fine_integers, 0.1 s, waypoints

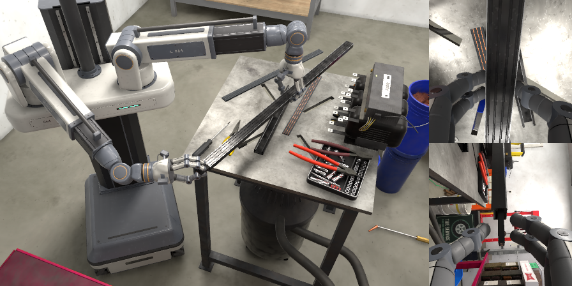R 496 309 97, 21 98 1, 1 -1 100, 24, tips 0 -21 146, 12 20 146, -12 19 147. L 252 699 119, 4 0 -100, -84 -54 -3, 29, tips 0 23 145, 12 -23 147, -12 -23 147. Camera 1232 178 1010, -67 16 -73, 25 97 -2
49596,30943,9697,2311,20977,21281,2384,0,-2134,14552,1151,1977,14645,-1151,1943,14655,25191,69867,11860,-27390,15010,-540,2881,0,2314,14492,1151,-2272,14684,-1151,-2281,14673

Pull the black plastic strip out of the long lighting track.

49663,30799,9709,2306,20977,21278,984,0,-1345,14552,1152,1217,14650,-1151,1186,14663,25214,69861,12002,-27477,14916,-615,1448,0,-95,13444,1152,-196,13937,-1151,-112,13876
